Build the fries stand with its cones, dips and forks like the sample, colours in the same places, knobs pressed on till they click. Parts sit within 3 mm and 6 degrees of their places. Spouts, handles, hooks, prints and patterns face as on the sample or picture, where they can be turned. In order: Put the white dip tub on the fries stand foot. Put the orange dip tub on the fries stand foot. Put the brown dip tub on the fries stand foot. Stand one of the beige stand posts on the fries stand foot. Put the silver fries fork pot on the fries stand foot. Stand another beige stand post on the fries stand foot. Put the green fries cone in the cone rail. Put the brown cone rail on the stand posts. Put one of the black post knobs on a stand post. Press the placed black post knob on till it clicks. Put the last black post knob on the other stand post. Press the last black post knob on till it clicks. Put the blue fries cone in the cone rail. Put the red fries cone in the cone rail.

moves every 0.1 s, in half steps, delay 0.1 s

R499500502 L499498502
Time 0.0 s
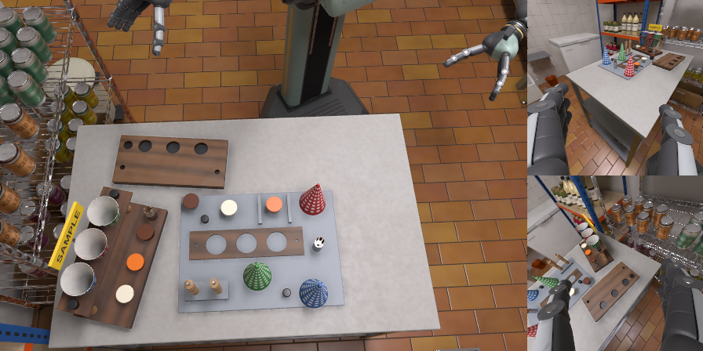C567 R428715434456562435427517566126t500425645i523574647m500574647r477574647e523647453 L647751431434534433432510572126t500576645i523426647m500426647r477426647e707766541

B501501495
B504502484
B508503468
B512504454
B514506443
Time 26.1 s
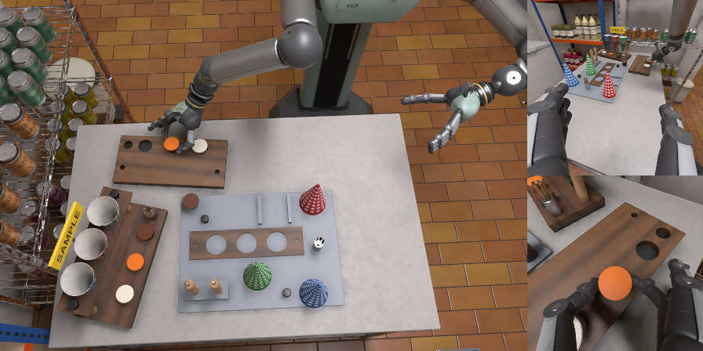C567 R435806408449571452431499572041t500470645i523582644m500529647r477586642e525703418 L607751395412534467469510594126t500576645i523426647m500426647r477426647e708766470

Rt500493500i500507496m500507500r500505496
Rt500491499i500512493m500509499r500509494
Rt500493500i500515490m500506500r500510493
Rt500496500i500513490r500510492
Rt500499500
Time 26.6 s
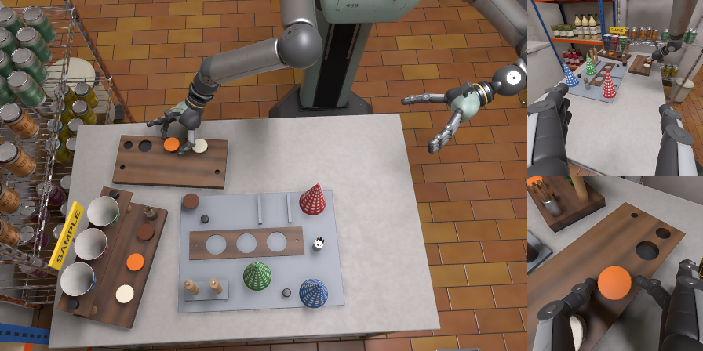C567 R435806408449571452431499572058t500462645i523595636m500537647r477595635e525703418 L607751396412534467469510594126t500576645i523426647m500426647r477426647e708766470

Ri500507494
Rr500505496
Ri500506495
hold
Ri500504496r500504496
Ri500502498r500503497
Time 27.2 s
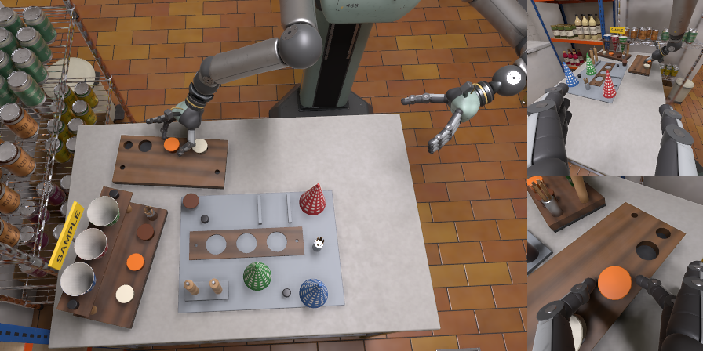C567 R435806408449571452431499572058t500462645i523601631m500537647r477600632e525703418 L607751395412534467469510594126t500576645i523426647m500426647r477426647e708766470

R501494503r500503497e504492501
R504488506i500503497e503486503
R506478511i500503497e509480506
R510466513t500498500m500501500e513472510
R514448508499498502500t500497500m500502500e518458515
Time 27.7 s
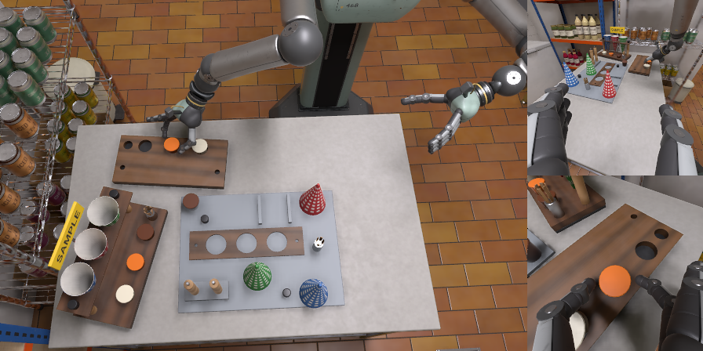C567 R436802409449571452431499572058t500462645i523601631m500537647r477600632e526698419 L607751395412534467469510594126t500576645i523426647m500426647r477426647e708766470

R516436502497494501500r500504496
R520430482497486503500
R520432459497480503500
R524444439494474504500
R527462427492470503500e497476512
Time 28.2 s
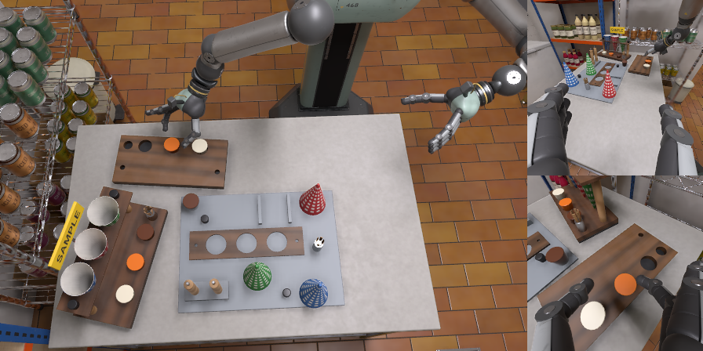C567 R441785403453568444423499564062t500459645i523601631m500539647r477600632e531686425 L607751396412534467469510594126t500576645i523426647m500426647r477426647e708766470

R527480420492468503500e485488505
R528496418492466503500
R528514417492466503500
R528530423490468503500
R524546434490472503500e461546478
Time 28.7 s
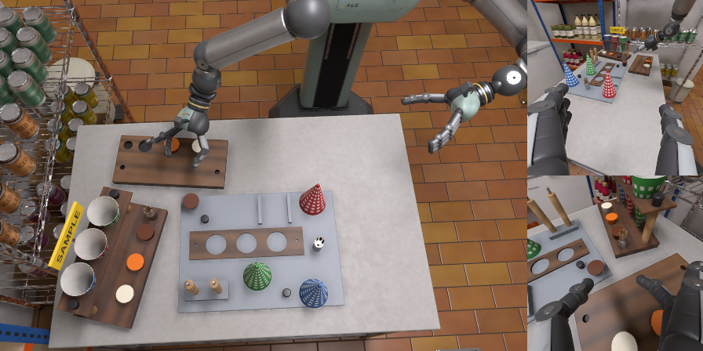C567 R449784380470563428407499538062t500459645i523601631m500539647r477600632e526689423 L607751396412534467469510594126t500576645i523426647m500426647r477426647e708766470

R519556447493476502500
R511548468496484500500
R507534483497490501500
R502516494498496499500
hold
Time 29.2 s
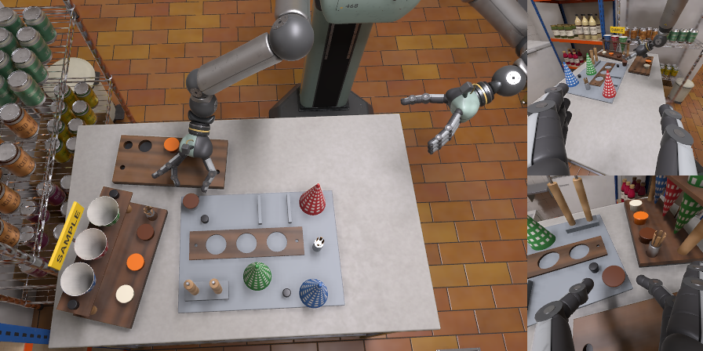C567 R453796368482559421402499522062t500459645i523601631m500539647r477600632e519699419 L607751395412534467469510594126t500576645i523426647m500426647r477426647e708766470

hold
hold
R499506497
R499516491t500502500i500502498m500498500r500503497
R498526484m500496499r500503498
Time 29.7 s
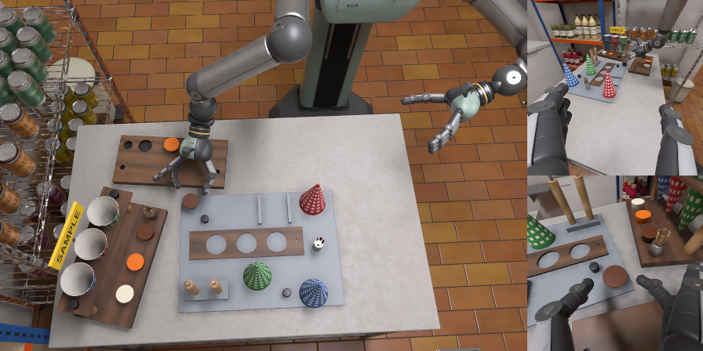C567 R453798367483559421402500522062t500459645i523600631m500539647r477600632e519700419 L607751396412534467469510594126t500576645i523426647m500426647r477426647e708766470

R495530481t500506500i500499500m500491499r500500499e490522494
R495530481t500501500i500503498m500499500r500503497e487520495
R495526485i500503498
R497520490t500499500i500503498
R498510493i500503497m500502500e509520495
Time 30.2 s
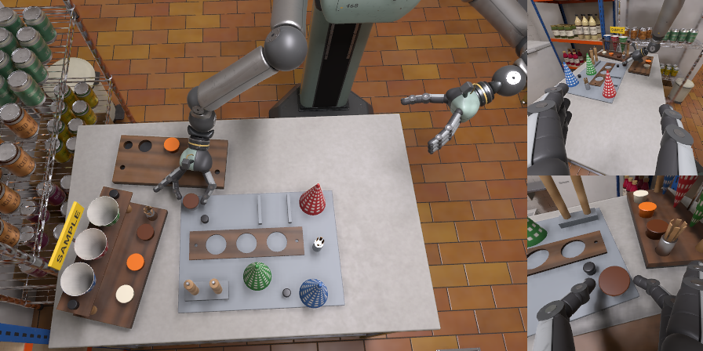C567 R452805362483559421402500522057t500461645i523601631m500536647r477602629e517705418 L607751395412534467469510594126t500576645i523426647m500426647r477426647e708766470

Re510516495
R502500501i500503498
Ri500504496
Rt500502500i500502498m500498500
Rt500505500i500501499m500495500
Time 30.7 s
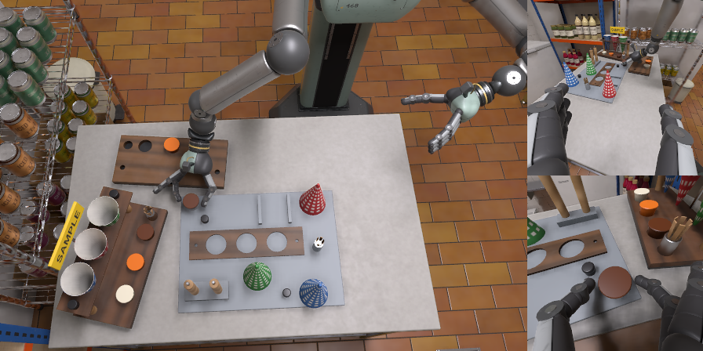C567 R452806362482559421402500522057t500462645i523603629m500537647r477602629e518707417 L607751396412534467469510594126t500576645i523426647m500426647r477426647e708766470

Rt500509500m500491500
Rt500511500m500489500
Rt500512500m500489500
Rt500503499i500499501m500495499r500499501
Rt500504498i500494505m500491497r500495505
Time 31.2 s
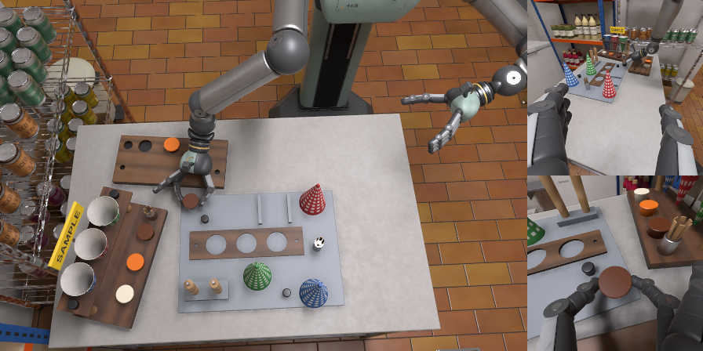C567 R452806362482559421402500522040t500471645i523603629m500528647r477602629e518707417 L607751395412534467469510594126t500576645i523426647m500426647r477426647e708766470

Rt500504498m500490496r500494505
Rt500508498i500494505m500489497r500494505
Ri500494505r500494505
Ri500494505r500494505
Rt500507499i500493505r500493505
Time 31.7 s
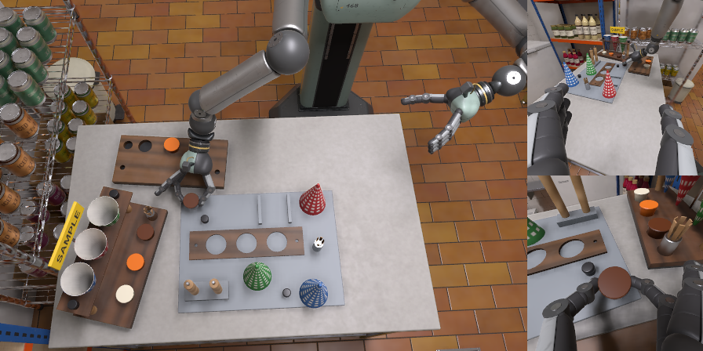C567 R452806362482559421402500522038t500471644i523594636m500526646r477595636e518707417 L607751395412534467469510594126t500576645i523426647m500426647r477426647e708766470

Ri500494504
R499496502
R499490502i500496502r500496502
R499478504i500496502r500496503
R494458510500504500500i500496502r500495503
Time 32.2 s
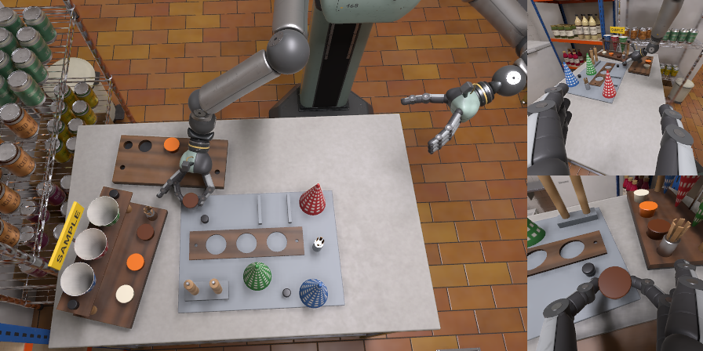C567 R451804362482559421402500522038t500471645i523586641m500527646r477587641e519706417 L607751395412534467469510594126t500576645i523426647m500426647r477426647e708766470

R486438518500510500500i500495502
R474428535500520500500i500495502r500501499e521442517
R463426550500528500500i500495502r500500499e522438521
R453442561500532500500i500496502r500499500e519450518
R446458567500534500500r500497502e516466515
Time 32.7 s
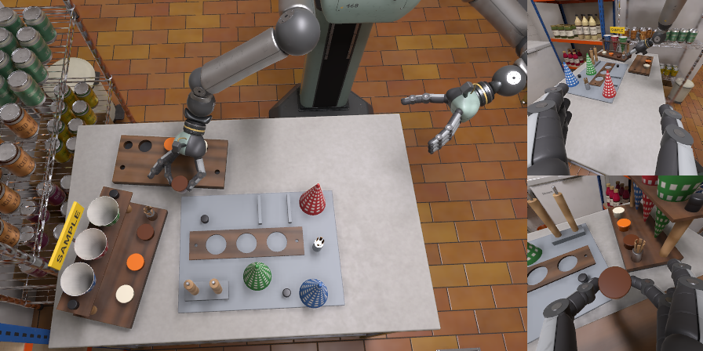C567 R443787372467559426409500541038t500471645i523579644m500527646r477584642e524692422 L607751396412534467469510594126t500576645i523426647m500426647r477426647e708766471

R441476569500536500500r500495502e512480509
R440488571500538500500e507490505
R439498573500538500500r500498501e502498501
R440506576500538500500r500498501e497508497
R438516577500538500500e490516492
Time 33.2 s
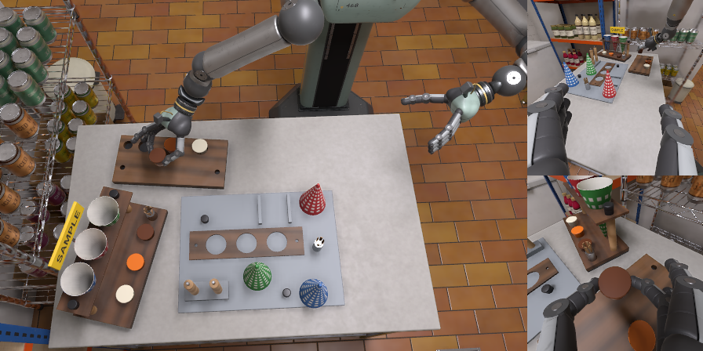C567 R427784392444559442428500569038t500471645i523578645m500527646r477580645e524689423 L607751395412534467469510594126t500576645i523426647m500426647r477426647e708766470

R439526573500534500500e481524488
R444536566502528501500e471534486
R453542555501522503500e471538486
R468544537499514502500
R485540522500508500500
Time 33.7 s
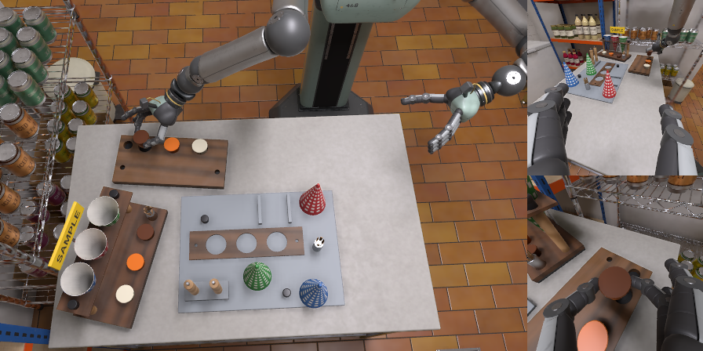C567 R413795408432559457446500584038t500471645i523578645m500527646r477578645e516697420 L607751395412534467469510594126t500576645i523426647m500426647r477426647e708766470

R496528509
R500518504
hold
R499502502
R500498500
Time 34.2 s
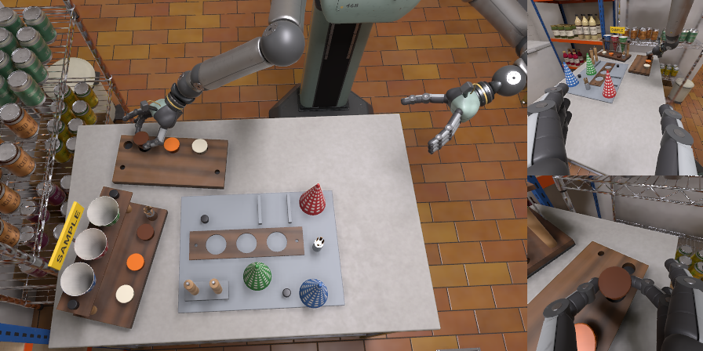C567 R413799409431559458448500585038t500471645i523578645m500527646r477578645e515702419 L607751395412534467469510594126t500576645i523426647m500426647r477426647e708766470

hold
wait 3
R501500503
R501502503
R501506503
R501508503
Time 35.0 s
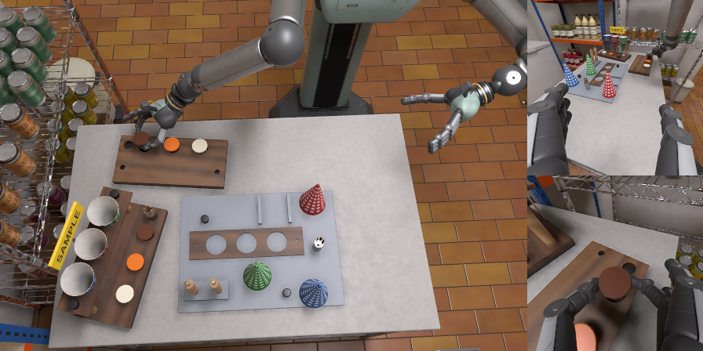C567 R413800409431559458448500585038t500471645i523578645m500527646r477578645e515702419 L607751396412534467469510594126t500576645i523426647m500426647r477426647e708766470

R501514503
R501518503
R501518503
R499514502
R499512502
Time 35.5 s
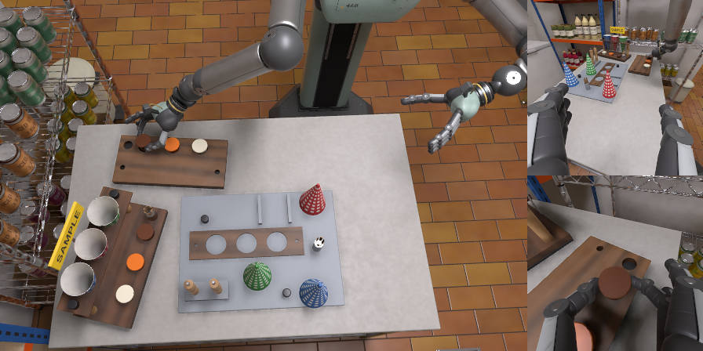C567 R413804409431559458448500585038t500471645i523578645m500527646r477578645e515706418 L607751395412534467469510594126t500576645i523426647m500426647r477426647e708766470

R501508503t500505499m500492499e506516496
Rt500502500m500497500e508514497
Rt500499500m500500499
Rm500500499
R499498502t500499500m500500499
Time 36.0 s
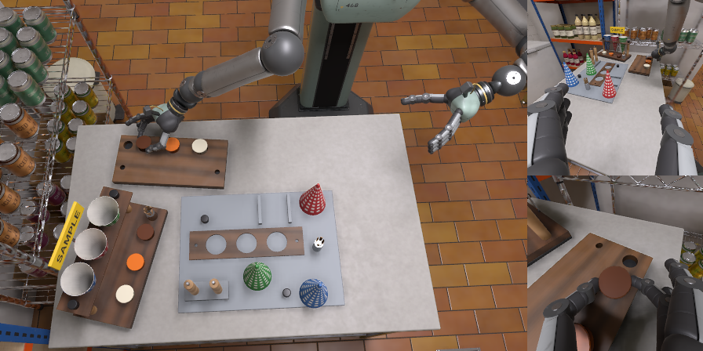C567 R413806409431559458448500585040t500470645i523578645m500528646r477578645e515708417 L607751395412534467469510594126t500576645i523426647m500426647r477426647e708766471

Rt500499500m500501500
Rt500497500m500503500
Rt500492500i500508496m500507500r500508496
Rt500492500i500516491m500508500r500514492
Rt500494500i500517490r500516491
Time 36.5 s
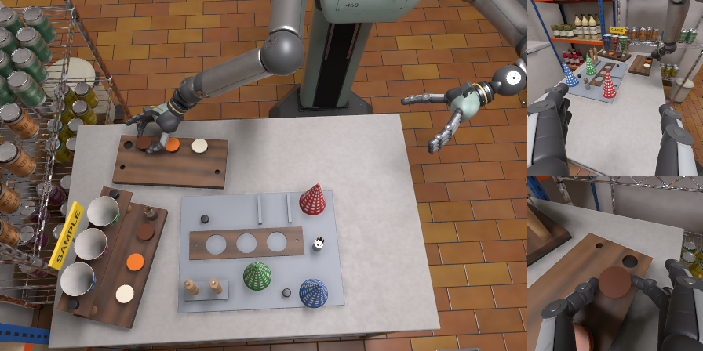C567 R413806409431559458448500585049t500466645i523581644m500532646r477581644e515708417 L607751395412534467469510594126t500576645i523426647m500426647r477426647e708766471

Ri500515490r500515490
Ri500511492r500512491
Ri500507494
Ri500504496r500505496
hold
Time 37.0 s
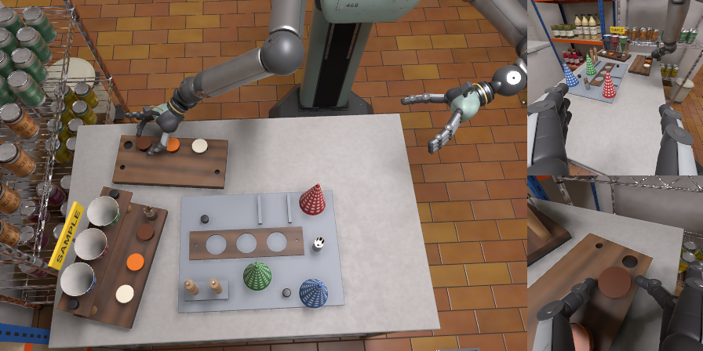C567 R413806409431559458448500585058t500462645i523601631m500537646r477601631e515708417 L607751395412534467469510594126t500576645i523426647m500426647r477426647e708766471

Ri500504496
Ri500504496
R501498503
R503494503
R505488504
R512476509
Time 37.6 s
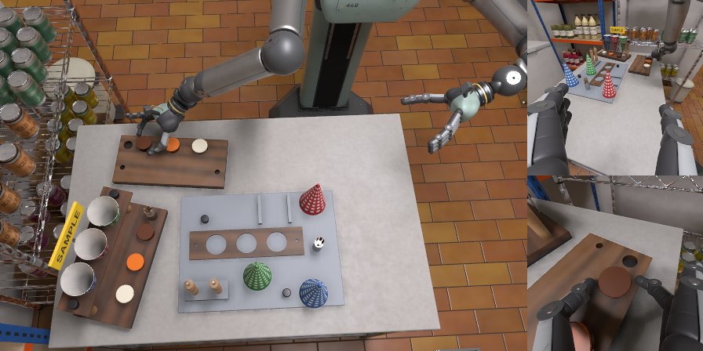C567 R414805409431559458448500585058t500461645i523598633m500537646r477602630e516707417 L607751395412534467469510594126t500576645i523426647m500426647r477426647e708766471

R518464509t500502500m500499501
R526454499500498500500t500505500m500495501
R534450483500494500500m500495500e538456513
R541452456499490502500t500505500m500495500e546458514
R544458436499488502500t500505500m500495500e551468513
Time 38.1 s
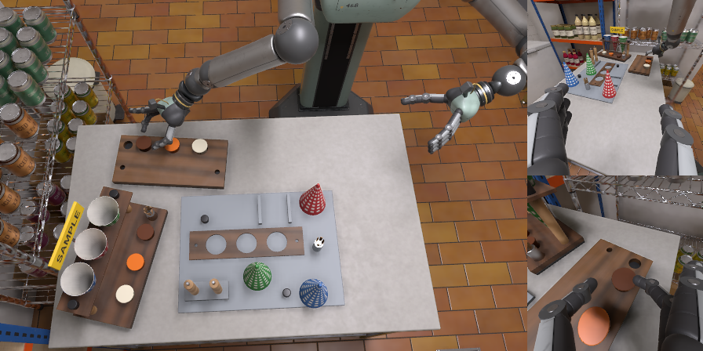C567 R422794405433559455444499583050t500466645i523598633m500533647r477602630e525698420 L607751396412534467469510594126t500576645i523426647m500426647r477426647e708766470

R548466420497486501500t500503499i500504497m500494499e551478511
R550474416498482499500t500501500i500505496m500499500e543486510
R550480416500480500500t500502500m500498500e533492509
R549482414499478502500t500501500m500501500e529494507
R549486414497478501500e524498505
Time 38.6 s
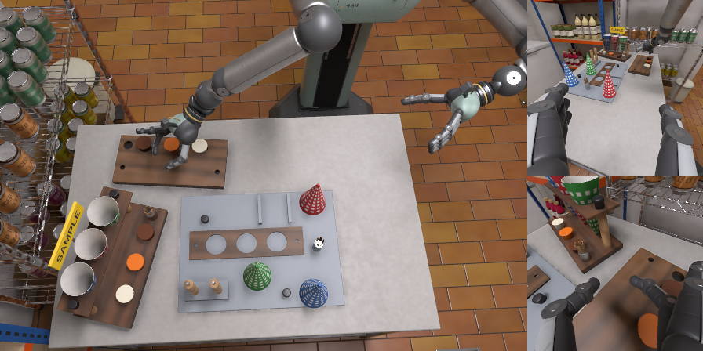C567 R435787382440558444431499573042t500469645i523602630m500529647r477602630e536693422 L607751395412534467469510594126t500576645i523426647m500426647r477426647e708766470

R549486414497476501500e518502503
R551488413497474501500e514504501
R551490413497474501500e509506499
R551492415497476501500e505508498
R551490415497476501500
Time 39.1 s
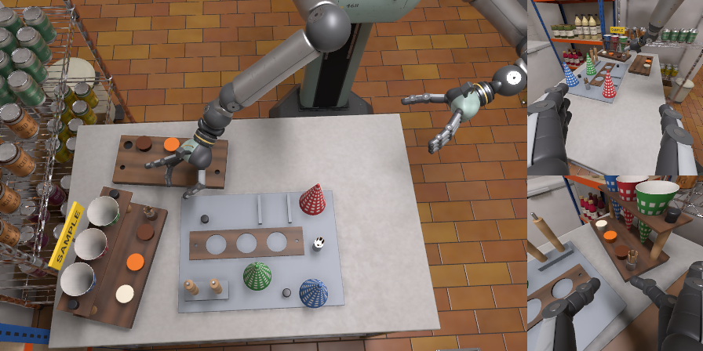C567 R449784357454556431417500555043t500469645i523602630m500529646r477602630e540694423 L607751395412534467469510594126t500576645i523426647m500426647r477426647e708766470

R549492414497474501500
R549492414498476499500
R547496418498478499500e488516491
R549494414497478501500e485520490
R548496416497480501500e485524490
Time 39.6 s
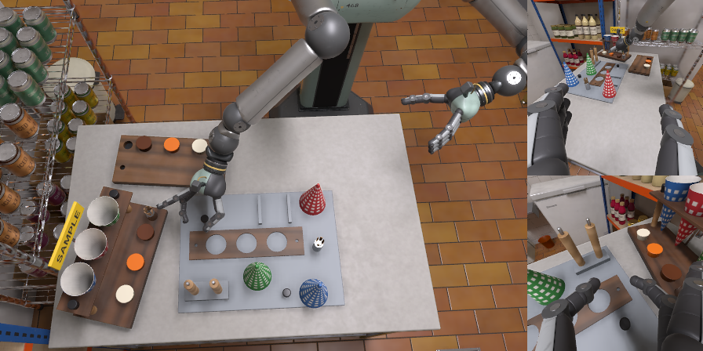C567 R462782333469554422407500536043t500469645i523602630m500529646r477602630e539698421 L607751395412534467468510594126t500576645i523426647m500426647r477426647e708766471

R551496413498480499500e483528489
R547496419498484499500e481528488
R544496425498486499500e481530488
R533496442498490499500e484526492
R520498465499494502500e492526493
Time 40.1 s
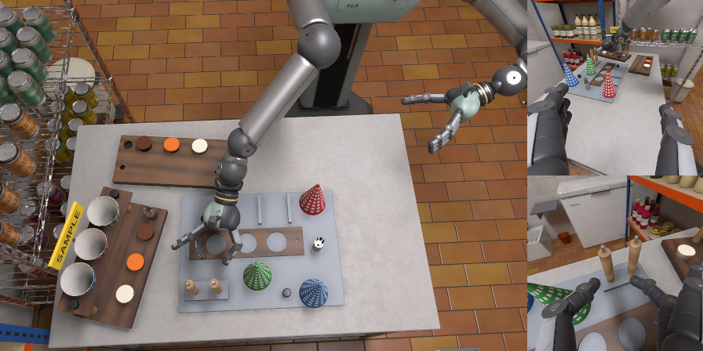C567 R475782311481553418403500523043t500469645i523602630m500529646r477602630e535705418 L607751395412534467469510594126t500576645i523426647m500426647r477426647e708766471

R510498487e500518496
Re500512496
R499496502
hold
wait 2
R495502496
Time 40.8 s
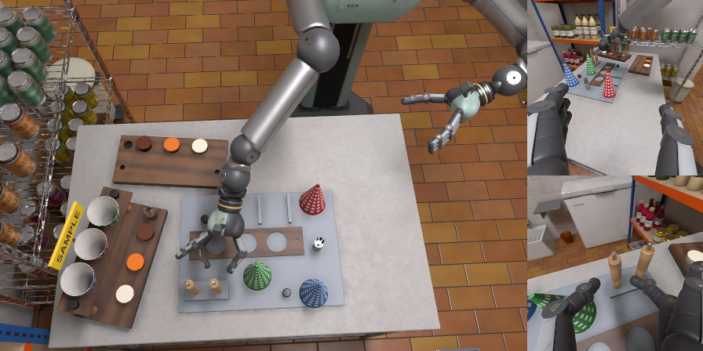C567 R476782309481553417402499522043t500469645i523602630m500529646r477602630e535707418 L607751395412534467469510594126t500576645i523426647m500426647r477426647e708766471

R494508489
R492514482e486534492
R492520477e483546489
R494520476e478540491
R494516478e473534492
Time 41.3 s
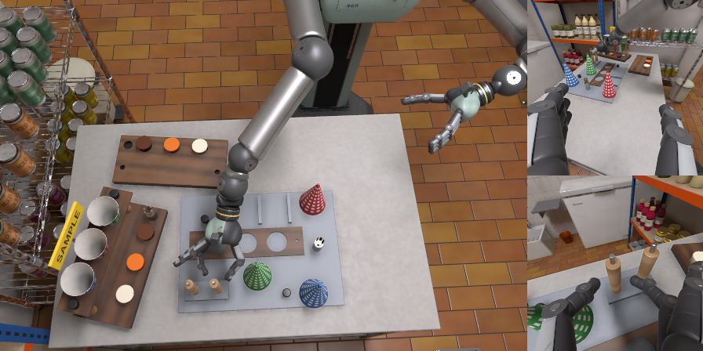C567 R474786303481553417402499522043t500469645i523602630m500529646r477602630e531714416 L607751395412534467469510594126t500576645i523426647m500426647r477426647e708766471

R494514483e477534493
R496512483e481536495
R495510490e484530496
R498506495e490522498
R501502498e493516497
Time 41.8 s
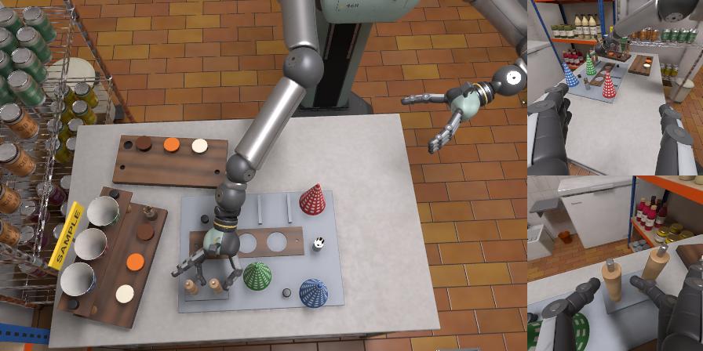C567 R473790299481553417402499522043t500469645i523602630m500529646r477602630e528721415 L607751395412534467469510594126t500576645i523426647m500426647r477426647e708766471

Re496508500
hold
Rt500501500m500499500
Rt500505500m500495500
Rt500508500m500492500
Rt500511500m500489500
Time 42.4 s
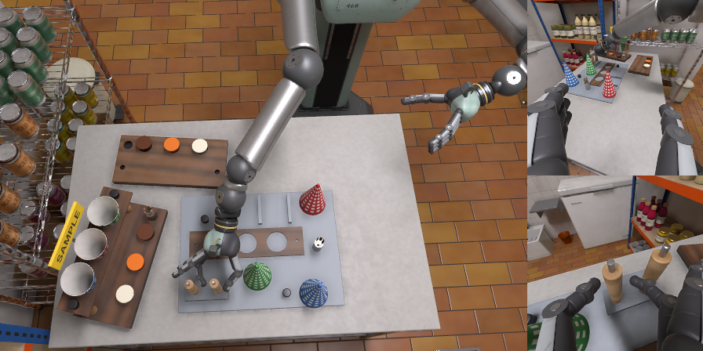C567 R473790298481553417402499522038t500471645i523602630m500527646r477602630e528721415 L607751396412534467469510594126t500576645i523426647m500426647r477426647e708766471

Rt500512500m500489500
Rt500502500i500501499m500497500
Rt500510497i500499501m500485495r500498501
Rt500517493i500496503m500473487r500496504
Rt500524488i500493505m500465480r500493506
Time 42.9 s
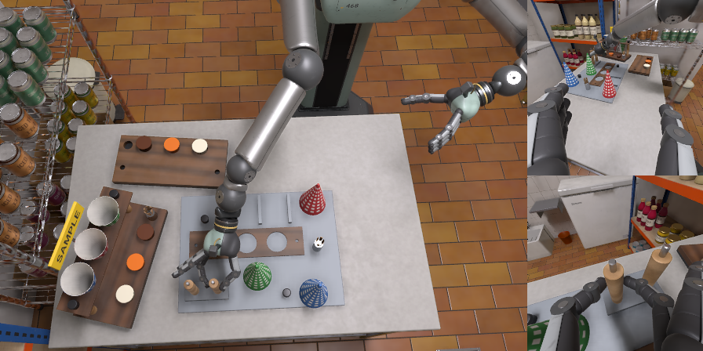C567 R473790298481553417402499522019t500480645i523601631m500517646r477600631e528721415 L607751395412534467469510594126t500576645i523426647m500426647r477426647e708766471

Ri500493505m500467482r500493505
Rt500524489i500494505m500466482r500493505
Ri500493504r500495504
Ri500493504r500493504
R499496504i500493504m500466481
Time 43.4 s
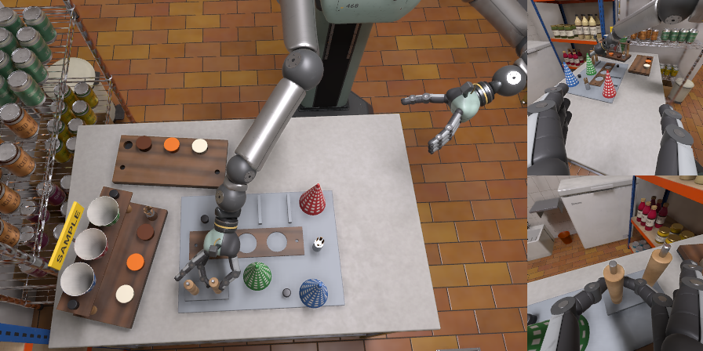C567 R473790298481553417402499522017t500482644i523590639m500516646r477591638e528721415 L607751395412534467469510594126t500576645i523426647m500426647r477426647e708766471

R499492502i500493504
R499484502i500493504r500495503
R499470504i500493504r500494503
R500456506
R500442517
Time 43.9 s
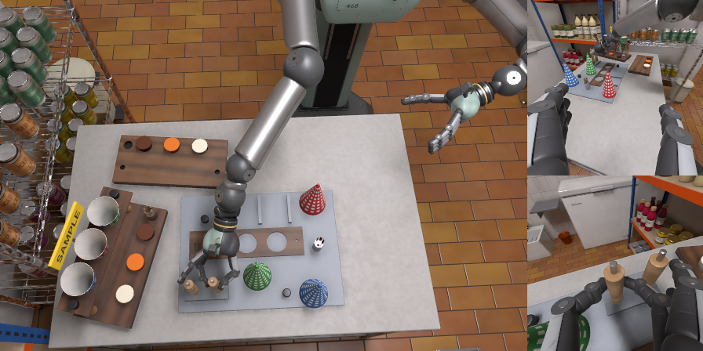C567 R473785298481553417402499522017t500482644i523580644m500516646r477582644e529717416 L607751395412534467469510594126t500576645i523426647m500426647r477426647e708766471

R497438535r500497501
R496442559
R495456580
R493472594e546454520
R492486602
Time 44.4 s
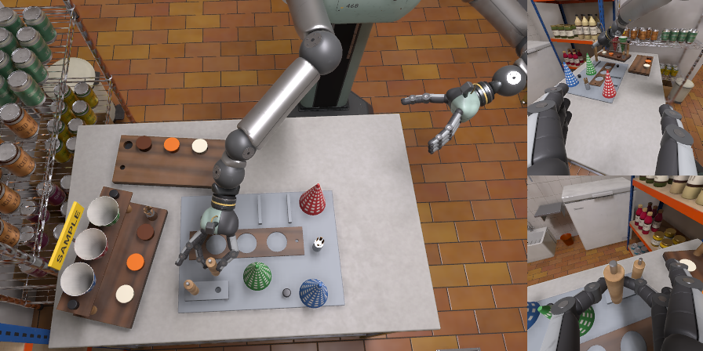C567 R472772313481553417402499522017t500482644i523579645m500516646r477578645e541704420 L607751396412534467469510594126t500576645i523426647m500426647r477426647e708766471

R492500602501500498500
R492508602
R492512602500502500500e516474513
R492514604e503462514
R492516602e496472509
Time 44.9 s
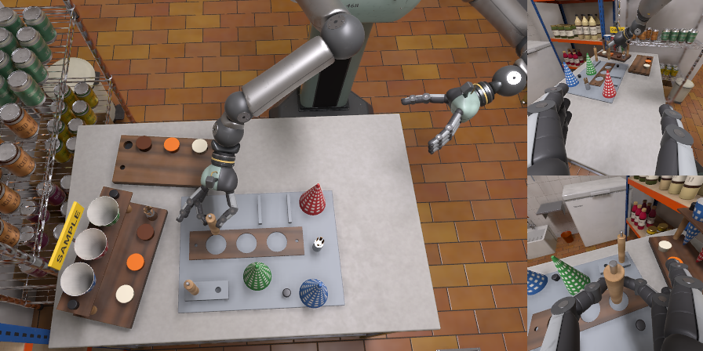C567 R471773340481553417403499523017t500482644i523579645m500516646r477578645e549696424 L607751395412534467469510594126t500576645i523426647m500426647r477426647e708766471

R492520604e484470507
R492522602e475472503
R490522601e474488496
R493520600e469496492
R491518600e458498488
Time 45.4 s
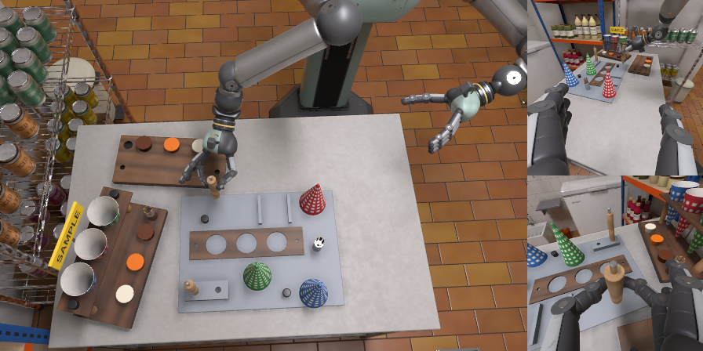C567 R470778368480553417403499523017t500482644i523579645m500516646r477578645e543691425 L607751396412534467469510594126t500576645i523426647m500426647r477426647e708766471

R491518589500500500500e445500487
R493520572e439502487
R494518547501500498500
R495510524
R498506510
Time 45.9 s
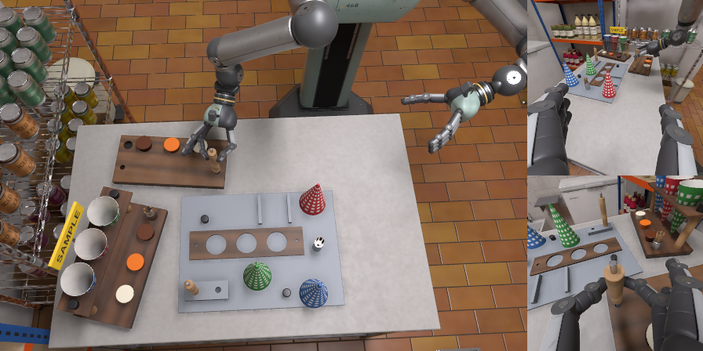C567 R469783386480553418403499523017t500482644i523579645m500516646r477578645e530691422 L607751396412534467469510594126t500576645i523426647m500426647r477426647e708766470

R500502504
hold
hold
hold
R499500502
R499502502501500503500
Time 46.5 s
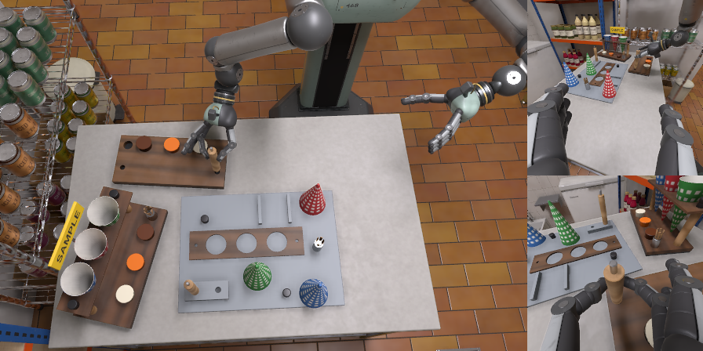C567 R469784387480553418403500523017t500482644i523579645m500516646r477578645e530692422 L607751396412534467469510594126t500576645i523426647m500426647r477426647e708766470

R502506501
R502508501501500503500
R500510500502500501500
R499510502
R499510504
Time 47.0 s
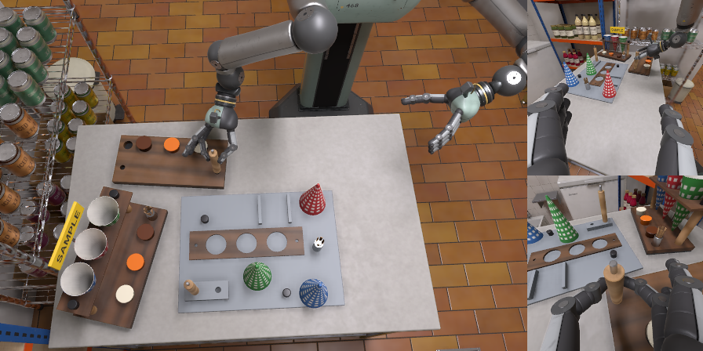C567 R470786386479554419403498523017t500482644i523579645m500516646r477578645e532694422 L607751395412534467469510594126t500576645i523426647m500426647r477426647e708766470

R499508504
R499506504
R499506504
hold
hold
